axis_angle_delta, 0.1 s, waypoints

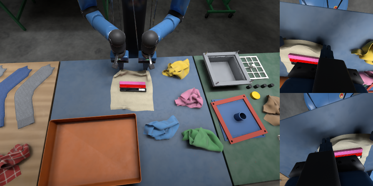R 291 -69 48, 0 0 -100, -2 100 0, 2. L 290 80 51, 0 0 -100, -2 100 0, 2. Base. Camera 738 10 704, -39 5 -92, 0 100 6

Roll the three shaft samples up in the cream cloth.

right position: 2.0 0.1 1.4; rotation: -0.04 -0.03 -1.00 3.5; gripper: 0.5
left position: 2.1 0.1 1.2; rotation: 0.00 0.01 1.00 3.1; gripper: 0.5
base: 0.0 0.0 0.0
